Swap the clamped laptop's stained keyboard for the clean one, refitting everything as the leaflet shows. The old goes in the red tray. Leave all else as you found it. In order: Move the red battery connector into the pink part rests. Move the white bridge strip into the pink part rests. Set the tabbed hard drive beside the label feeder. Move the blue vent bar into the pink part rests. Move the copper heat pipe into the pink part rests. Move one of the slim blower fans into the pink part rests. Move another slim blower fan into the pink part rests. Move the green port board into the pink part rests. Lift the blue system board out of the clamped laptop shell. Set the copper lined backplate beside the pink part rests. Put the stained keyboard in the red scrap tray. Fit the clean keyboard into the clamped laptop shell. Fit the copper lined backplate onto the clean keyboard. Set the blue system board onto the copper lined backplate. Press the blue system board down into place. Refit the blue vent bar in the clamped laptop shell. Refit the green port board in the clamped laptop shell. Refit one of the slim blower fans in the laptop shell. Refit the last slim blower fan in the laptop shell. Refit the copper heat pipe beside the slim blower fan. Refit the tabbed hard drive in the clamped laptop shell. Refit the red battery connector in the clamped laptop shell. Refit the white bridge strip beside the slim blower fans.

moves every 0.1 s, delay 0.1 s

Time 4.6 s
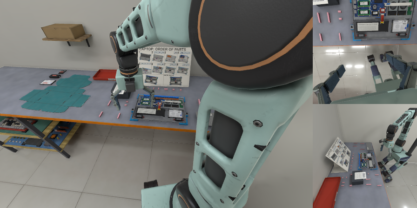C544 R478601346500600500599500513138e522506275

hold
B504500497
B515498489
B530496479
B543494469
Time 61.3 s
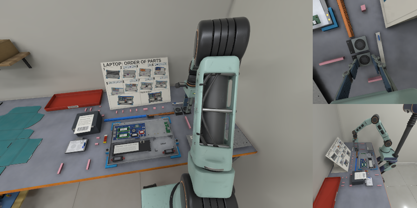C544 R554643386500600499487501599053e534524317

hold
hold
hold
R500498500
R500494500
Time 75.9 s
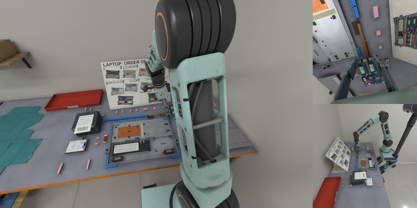C544 R521631374526597503487500599056e514515299

R549500522
R549499523
R550499523
R549500523
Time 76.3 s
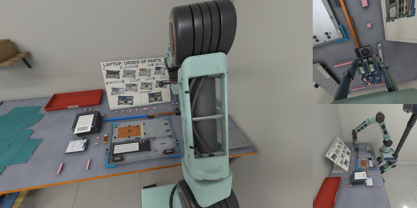C544 R545631385526597503487501599056e521518308

R548501522
R543504520
R537508517
R524513511
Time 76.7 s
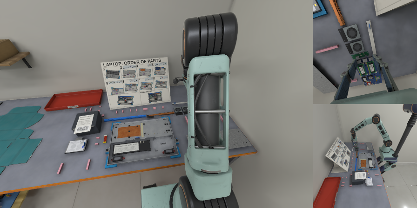C544 R564632393526597503487501599056e528524316

R511516506
R503515502
R501511500
R500506500
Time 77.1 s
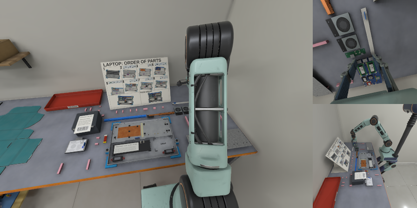C544 R568639395526596503487500599056e530527320

R500503500500500500511
hold
R500502500
hold
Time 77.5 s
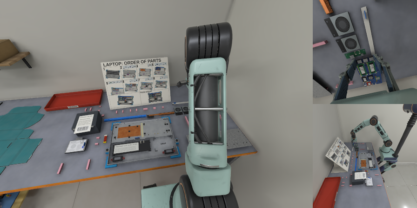C544 R568639395526596503487500599067e530527320

hold
hold
R500498500
R499494500500500500490
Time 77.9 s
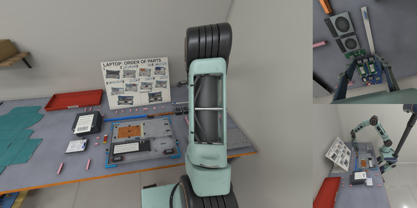C544 R568639395526596503487500599067e530527320

R498486499500500500460
R496479496500500501460
R488481489500500501460
R479487481500500502460
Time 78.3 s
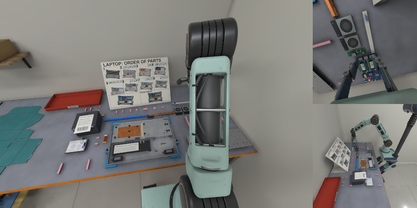C544 R565632393525597503487500599036e529523315

R469494472499500503500
R464498466499500504500
R461500464499500504500e490484472
R460500464499500505500e491485472
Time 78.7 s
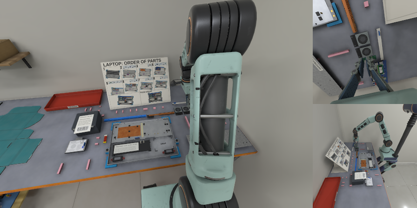C544 R550631379520598503487499599010e525516304

R459500464499500505500
R460500464498500505500
R461500463498500504500
R460500463499500505500
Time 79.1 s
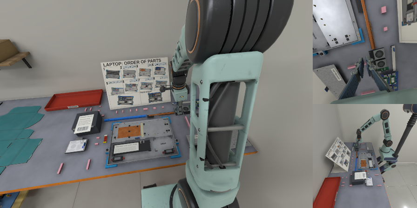C544 R532631364514599502487500599010e524510291

R460500464499500505500
R460500464498500505500
R460500464498500505500
R461500464499500505500
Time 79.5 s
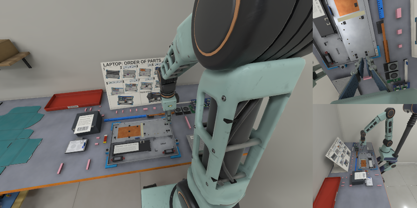C544 R517631350508600502487499599010e524507282

R462500465499500504500
R464502467498501504500
R472507475498500504500
R480512483499500503500
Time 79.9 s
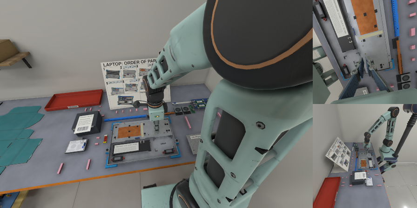C544 R501632336502600501487500599010e525505274

R490515491
R497514497
R500509500
R500504501
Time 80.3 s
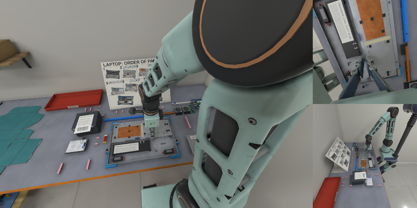C544 R497638332501600500487500599010e523506276

hold
R500501500
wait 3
R500501500
R500502500
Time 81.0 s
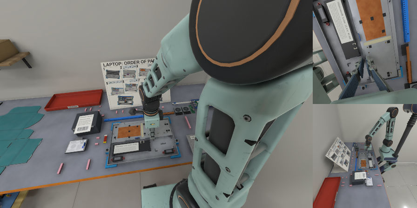C544 R497638332500600500487500599010e523506276

R500505500
R500507500
R500507500
R500505500
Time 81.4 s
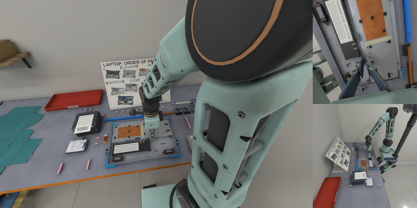C544 R497640332501600500487500599010e522507278

R500504500
hold
hold
R500501500500500500490
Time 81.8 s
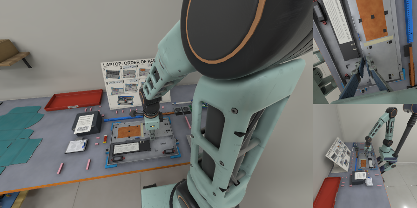C544 R497642332500600500487500599010e521507279

hold
hold
hold
hold
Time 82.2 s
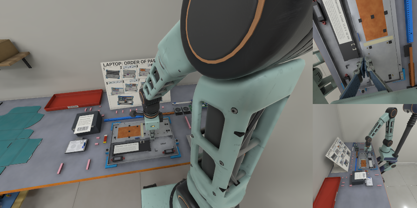C544 R497642333500600500487500599001e521507279

R500500500
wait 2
R500497500
R500493500
R500484500
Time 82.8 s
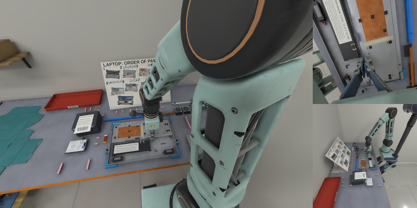C544 R497641332500600500487500599001e522507278

R502478500
R510479502
R521483505
R534490507
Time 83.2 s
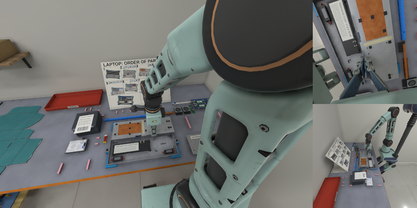C544 R500633333501600500487500599001e525505273

R544497509
R550500510
R553500510
R553499510
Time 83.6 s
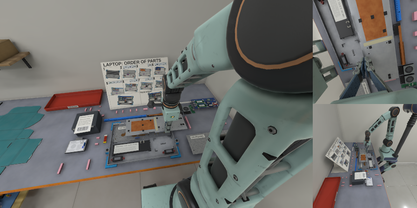C544 R522632337500600500487500599001e529505271

R553499510
R553500511
R553500510
R553500510
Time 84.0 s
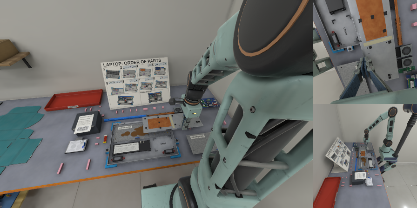C544 R546631341500600500487500599001e532505275

R552500510
R552500511
R553500511
R553500510
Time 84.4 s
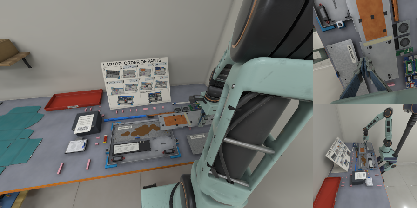C544 R568631345500600500487500599001e535508285

R552501509e511509526
R546504509e511510526
R538508508
R525513505
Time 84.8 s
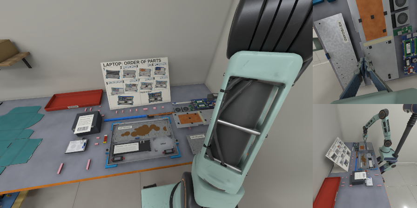C544 R588633349500600499487501599001e541512296

R512516502
R504515500
R501511500
R499506500
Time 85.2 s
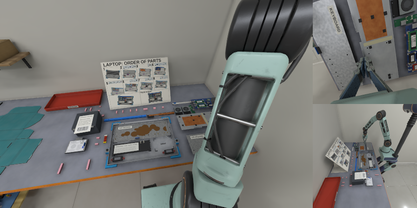C544 R592640349501600500487500599001e543515301

R499503500500500501510
R500501500500500500505
R500501500500500500500
hold
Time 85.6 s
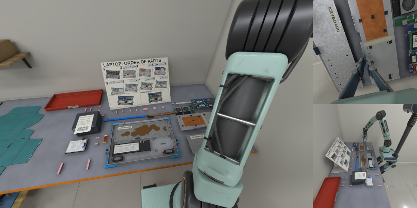C544 R592640349501600500487500599010e544515301

hold
hold
R500499500
R500495500500500500503
R499486500500500500503
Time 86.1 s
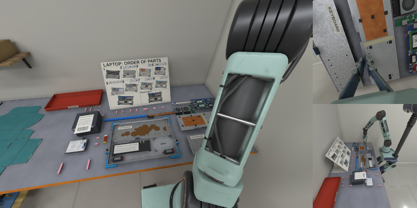C544 R592640349500600500487500599010e543515301

R496479500500500500503
R485480498500500500495
R474486495
R462492493
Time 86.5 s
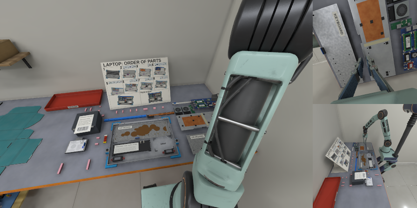C544 R589633349500600501487500599014e541512295

R453497492
R447500491
R447500491
R448500490
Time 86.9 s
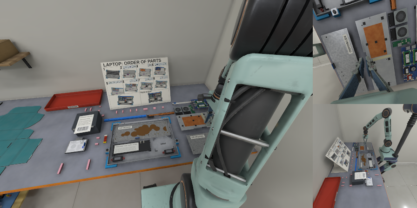C544 R567631345501600501487500599008e534507282

R447500490
R446500491
R446500491
R447500490
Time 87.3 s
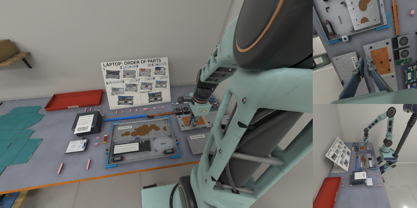C544 R544631342501600501487499599008e531505274

R448500490
R447500491
R447500491
R446500491
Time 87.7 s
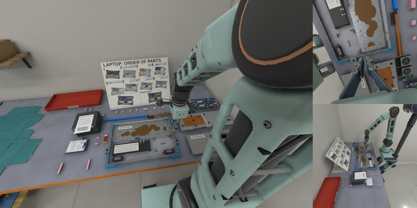C544 R521631338501600501487500599008e529505270

R447500491
R447501491
R448501491
R449501491
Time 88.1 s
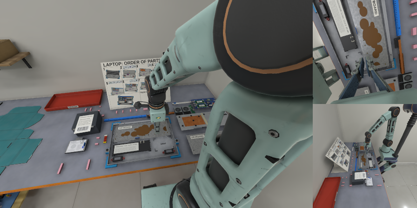C544 R500631334501600501487499599008e526505272

R452502491
R463507494
R475512496
R488516498
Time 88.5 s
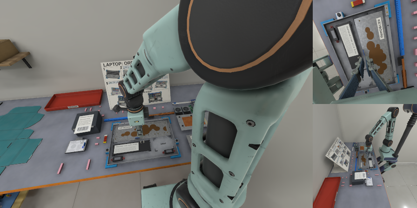C544 R479633331501600501487500599008e518507278

R496518500
R500515500
R500511500
R500506500
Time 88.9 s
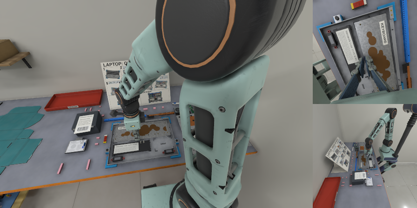C544 R477639331501600500487500599008e516508281

R500504500
hold
hold
R500499500500500500492
